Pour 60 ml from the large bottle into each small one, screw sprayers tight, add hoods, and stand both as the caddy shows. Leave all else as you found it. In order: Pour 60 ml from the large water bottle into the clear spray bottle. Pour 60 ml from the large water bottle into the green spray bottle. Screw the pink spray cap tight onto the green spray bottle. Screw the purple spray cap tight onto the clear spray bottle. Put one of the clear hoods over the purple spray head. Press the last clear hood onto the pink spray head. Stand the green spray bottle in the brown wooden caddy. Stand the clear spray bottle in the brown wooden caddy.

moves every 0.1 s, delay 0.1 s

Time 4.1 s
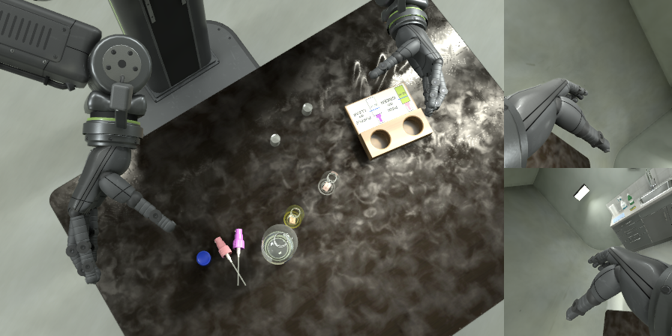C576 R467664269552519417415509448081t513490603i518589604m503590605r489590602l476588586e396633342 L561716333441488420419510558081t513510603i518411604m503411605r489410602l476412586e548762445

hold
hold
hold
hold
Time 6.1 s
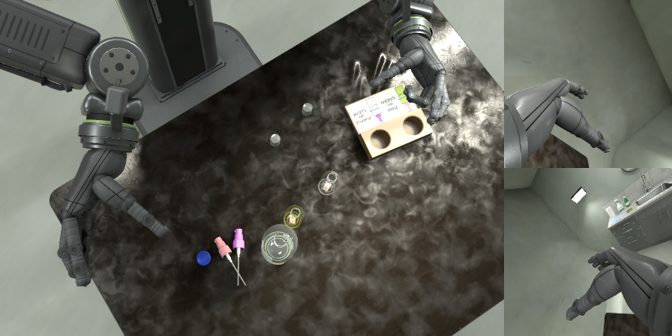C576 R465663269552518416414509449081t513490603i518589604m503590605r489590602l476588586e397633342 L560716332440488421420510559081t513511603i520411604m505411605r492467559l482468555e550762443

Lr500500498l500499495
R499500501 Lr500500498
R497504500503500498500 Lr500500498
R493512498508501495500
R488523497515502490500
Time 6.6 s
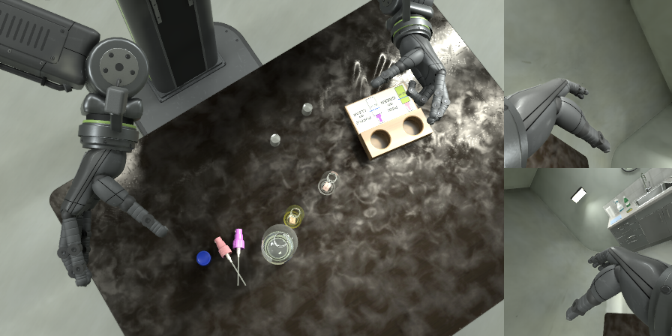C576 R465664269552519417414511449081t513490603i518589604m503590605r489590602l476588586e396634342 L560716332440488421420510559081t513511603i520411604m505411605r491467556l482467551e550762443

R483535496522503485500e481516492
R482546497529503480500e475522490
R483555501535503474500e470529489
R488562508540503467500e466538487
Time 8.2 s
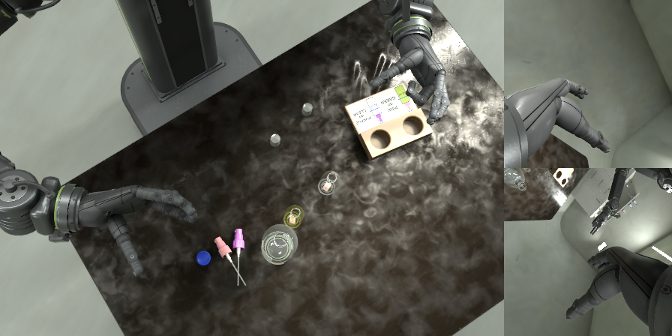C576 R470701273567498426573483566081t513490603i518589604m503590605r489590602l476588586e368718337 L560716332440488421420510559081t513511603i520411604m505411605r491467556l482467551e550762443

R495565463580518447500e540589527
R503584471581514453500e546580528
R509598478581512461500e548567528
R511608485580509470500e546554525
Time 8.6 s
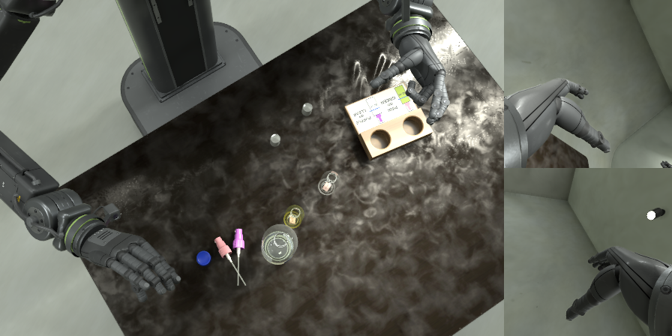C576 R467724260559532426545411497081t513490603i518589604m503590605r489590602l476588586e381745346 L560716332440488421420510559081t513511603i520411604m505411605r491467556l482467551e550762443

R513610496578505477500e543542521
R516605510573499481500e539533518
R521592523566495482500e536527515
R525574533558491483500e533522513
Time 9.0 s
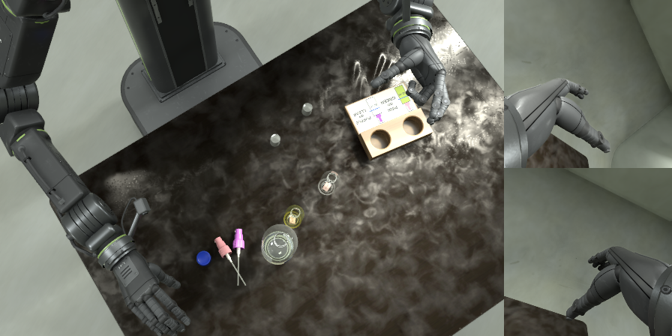C576 R473765261572564474518445418081t513490603i518589604m503590605r489590602l476588586e394757352 L560716332441488420420510559081t513511603i520411604m505411605r491467556l482467551e550762443

R527556538549489483500e530517511
R526539538541489484500e525513509
R523526534532490486500e520510507
R518516527524492489500e515507505
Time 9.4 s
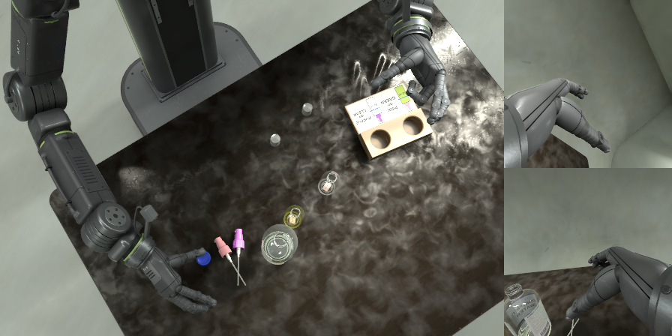C576 R482780273584554511522485404081t513490603i518589604m503590605r489590602l476588586e403762355 L560716332441488421420510559081t513511603i520411604m505411605r491467556l482467551e550762443

R512509519515494492500e511504503
R506503511508496496500
R502501505503498498500
hold
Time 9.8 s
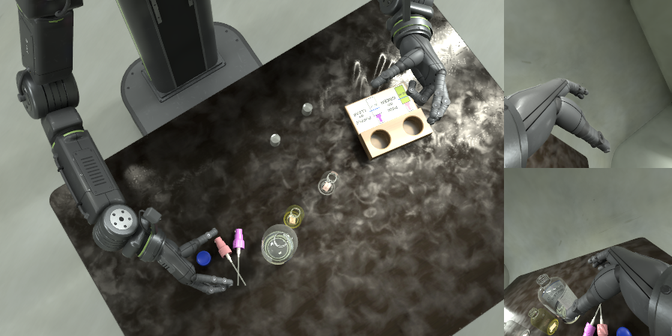C576 R486783279587543525528500404081t513490603i518589604m503590605r489590602l476588586e406763356 L560716332440488421420510559081t513511603i520411604m505411605r491467556l482467551e550762443

hold
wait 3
R499499502
R499498502
hold
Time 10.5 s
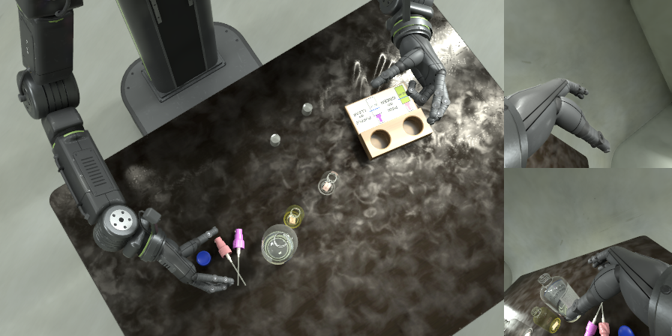C576 R486783279587542525528500404081t513490603i518589604m503590605r489590602l476588586e406763356 L560716332440488421420510559081t513511603i520411604m505411605r491467556l482467551e550762443

hold
hold
R501501501 L499501501i500501500
R505507502 L497509503502499499500t500495501i500508501m500505500
R511516504 L495520505504498499500
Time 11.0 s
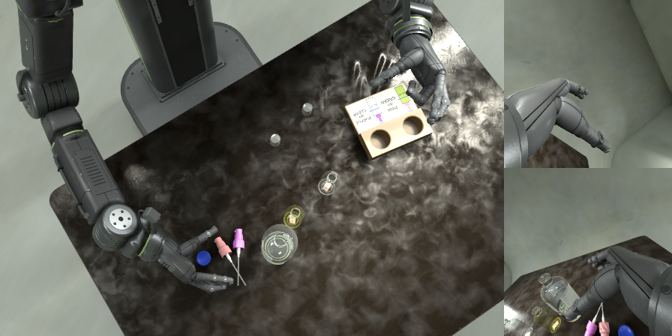C576 R486783279587542525528500404081t513490603i518589604m503590605r489590602l476588586e406763356 L560716332441488421420510559081t513511603i520412604m505411605r491467556l482467551e550762443

R517527506 L491535507507497498500i500507501m500505500
R522535508 L488547509509496497500t500494500i500503500m500505500
R522534508 L486556511511495496500m500505500
R518527507 L485560511511495496500t500494501i500502500m500502500r500500499l501500499
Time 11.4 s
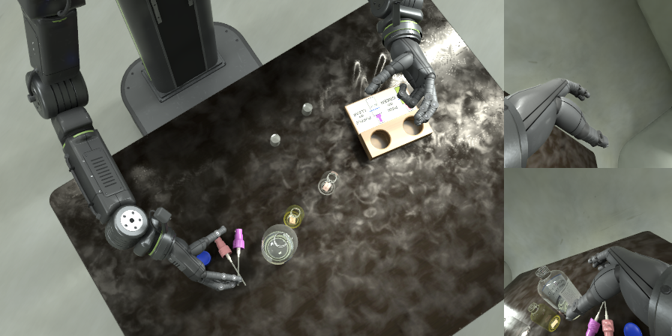C576 R493793281587542526528500404081t513490603i518589604m503590605r489590602l476588586e413765357 L557731334444498417417507556070t513502604i520421605m505418605r491467556l482467551e543764450

R511516505 L485562510512495496500t500499500i500499500m500502500
R505508503 L485563509512495496500
L487564506513494496500i500499500
L489564504512494496500
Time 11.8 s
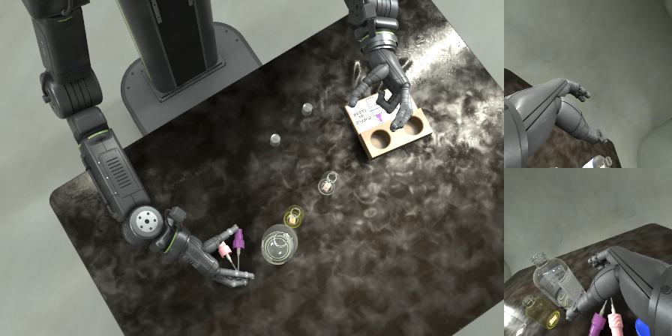C576 R496798282587542525528500404081t513490603i518589604m503590605r489590602l476588586e416766358 L553749337449510415415505552068t513501604i520420605m505420605r491467555l482467550e532765456

L492564501512494496500r500500501
L493565499512495495500
L494565498513495495500
L494565497513495496500
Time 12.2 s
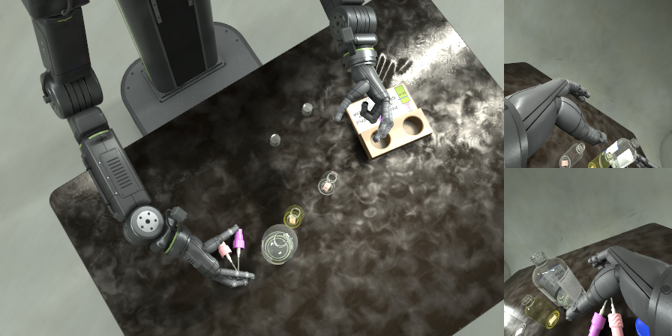C576 R496798282587542525528500404081t513490603i518589604m503590605r489590602l476588586e416766358 L550772337455524414412502546068t513501604i520420605m505420605r492467556l482467550e524767456

L494562497512494496500
L494558497511495496500
L496548498510496497500
L497536499508497498500
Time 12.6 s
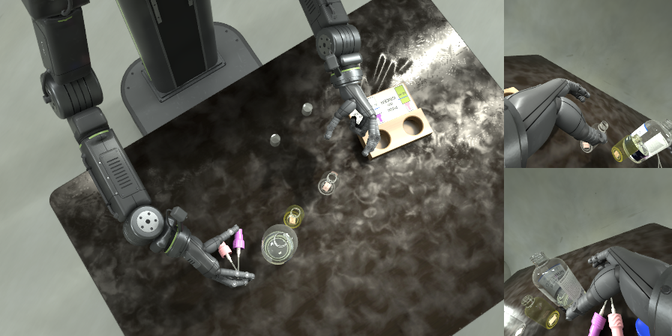C576 R496798282587542525528500404081t513490603i518589604m503590605r489590602l476588586e416766358 L549793336462537415409501541068t513501604i520420605m505420605r492467556l482467550e517768451

L499521500
hold
hold
hold
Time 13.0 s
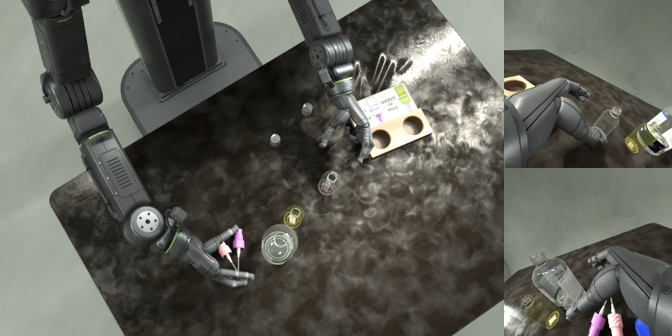C576 R496798282587542525528500404081t513490603i518589604m503590605r489590602l476588586e416766358 L548800335464542417408500539068t513501604i520420605m505420605r492467556l482467550e515769449

hold
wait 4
R504502502 L500499502
R509505503
R516509505
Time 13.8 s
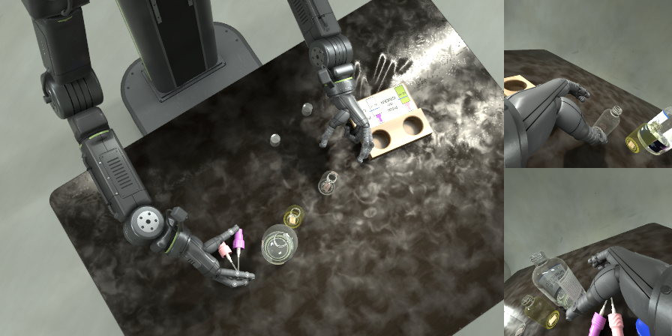C576 R497799283587542525528500404081t513490603i518589604m503590605r489590602l476588586e417766358 L548800336464542417408500539068t513501604i520420605m505420605r492467556l482467550e515769449

R522512506
R527513508e517501497
R530513509e515499493
R531510509e512498491
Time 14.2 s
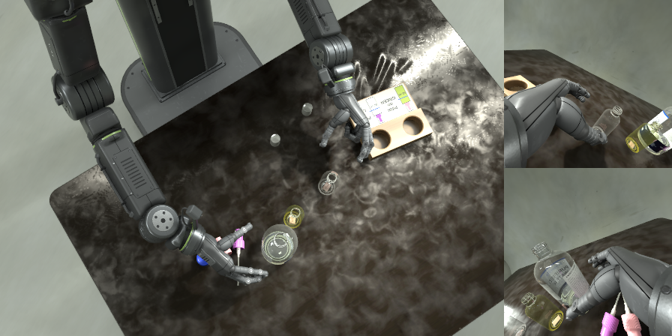C576 R505803284587542526528500404081t513490603i518589604m503590605r489590602l476588586e423766357 L549800336464542417408500539068t513501604i520420605m505420605r492467556l482467550e515769449

R531508509e511498491
R526505508e510498492
R520503507e507498494
R512501505
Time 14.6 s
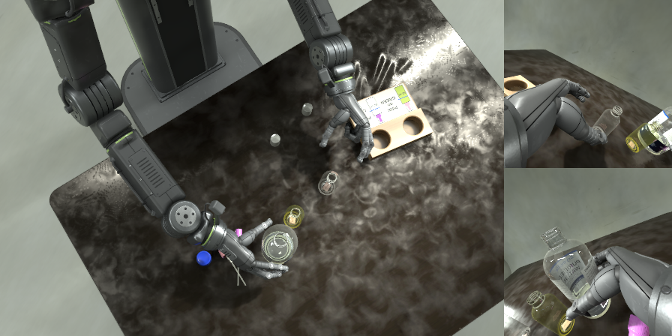C576 R515805287587542525528500404081t513490603i518589604m503590605r489590602l476588586e426766354 L549800336464542417408500539068t513501604i520420605m505420605r492467556l482467550e515769449

hold
hold
hold
hold
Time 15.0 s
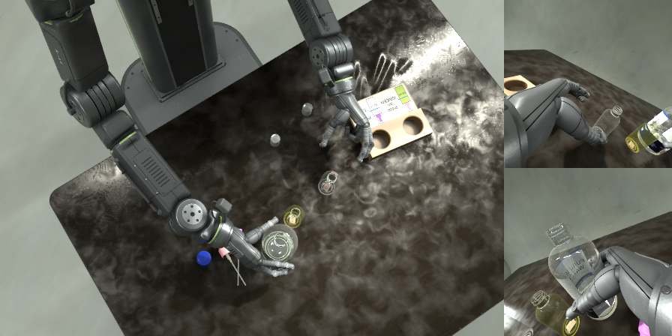C576 R516805287587542525528500404081t513490603i518589604m503590605r489590602l476588586e426766354 L549800336464542417408500539068t513501604i520420605m505420605r492467556l482467550e515769450

Rt500502501i500497501m500497500r500497500l500498501 L498502496t500497500i500502500m500503500
Rt500505501i500495501m500495500r500495500l500497502 L496506491t500494500i500505500m500505500
Rt500504501m500495500r500495500 L493511484m500505500
Rt500505500i500494500m500495500r500495500 L492514480t500494500i500504500m500505500
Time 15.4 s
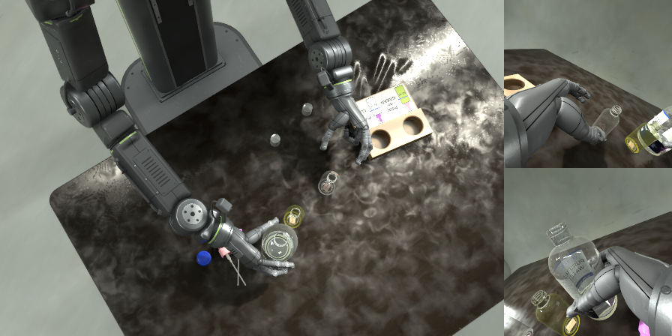C576 R516805287587542525528500404079t513494604i518584605m503585605r490585602l476585587e426766354 L548802333464542417408500539060t513497604i520424605m505424605r492467556l482467550e515769447

Rt500506500i500495500m500495500r500495500l500497502 L490515476t500495500i500505500m500505500
Ri500495500m500495500r500495500l500496502 L490514475t500495500m500505500
Rt500506500i500495500m500495500r500495500 L490511478t500495500i500505500m500505500
Rt500506500i500495500m500495500r500495500l500497501 L491508482t500495500i500505500m500505500
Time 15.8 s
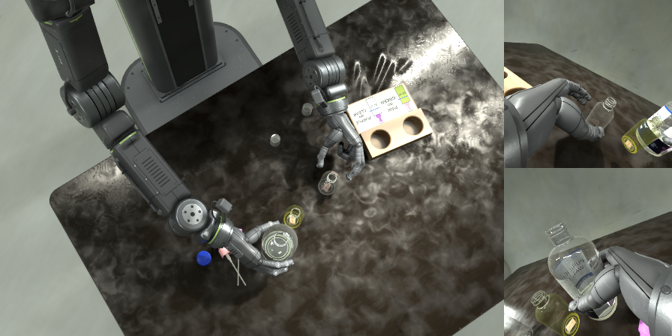C576 R516805287587542525528500404067t513500604i518578605m503580605r490580602l476582589e426766354 L544807325464542417408500539049t513491604i520429605m505430605r492467556l482467550e514770438

Rt500503500i500495500m500495500r500495500l500497501 L494505490t500495500i500505500m500505500
Rt500506500i500497500m500499500r500494500l500495502 L497502495i500505500m500505500
Rt500518500i500492501m500496500r500498500l500494502 Lt500496500i500505500m500505500
R500498501t501531497i500487500m500494499r500497500 Lt500496500i500505500m500505500
